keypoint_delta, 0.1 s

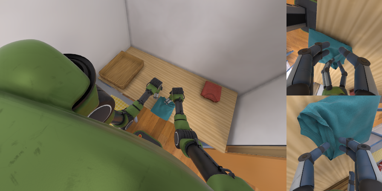R 238 886 379, -32 94 -12, -70 -32 -64, 22, tips 0 -20 145, 12 19 146, -12 19 146. L 130 837 415, 5 97 -24, 35 21 91, 22, tips 0 20 145, 12 -19 147, -12 -19 146. Base. Camera 944, 0 89 45, 100 0 0

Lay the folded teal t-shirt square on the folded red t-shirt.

R499482492508501510501501503i500500500m500501500 L496500487505499504508504512t500500500i500500500m500500500 B500500500
